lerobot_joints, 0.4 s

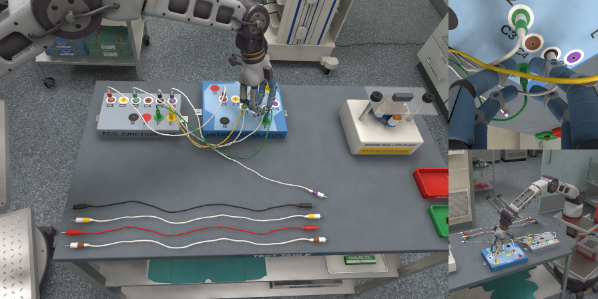R joints 0 57 55 -19 59 -17, 1062 -65 90, 17 -28 -94, 89 45 3, 13, tips 18 -14 147, 18 14 147, -18 15 146, -18 -15 147. Torso joints 417. Base. Camera 705 -570 767, 25 49 -84, 93 -35 8
{"j1.pos": -0.5, "j2.pos": 57.0, "j3.pos": 55.4, "j4.pos": -19.4, "j5.pos": 58.8, "j6.pos": -17.4, "grip.pos": 10, "thumb_x.pos": 18.4, "thumb_y.pos": -14.3, "thumb_z.pos": 146.7, "index_x.pos": 18.4, "index_y.pos": 14.2, "index_z.pos": 146.6, "middle_x.pos": -18.4, "middle_y.pos": 15.2, "middle_z.pos": 146.4, "ring_x.pos": -18.4, "ring_y.pos": -14.8, "ring_z.pos": 146.5, "t1.pos": 417.5, "forward.pos": 0.0, "left.pos": 0.0, "turn_left.pos": 0.0}

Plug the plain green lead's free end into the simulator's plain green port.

{"j1.pos": 1.6, "j2.pos": 49.4, "j3.pos": 64.0, "j4.pos": -12.9, "j5.pos": 49.9, "j6.pos": -10.5, "grip.pos": 10, "thumb_x.pos": 18.4, "thumb_y.pos": -14.2, "thumb_z.pos": 146.4, "index_x.pos": 18.4, "index_y.pos": 14.4, "index_z.pos": 146.4, "middle_x.pos": -18.4, "middle_y.pos": 14.2, "middle_z.pos": 146.4, "ring_x.pos": -18.4, "ring_y.pos": -15.4, "ring_z.pos": 146.9, "t1.pos": 417.5, "forward.pos": 0.0, "left.pos": 0.0, "turn_left.pos": 0.0}
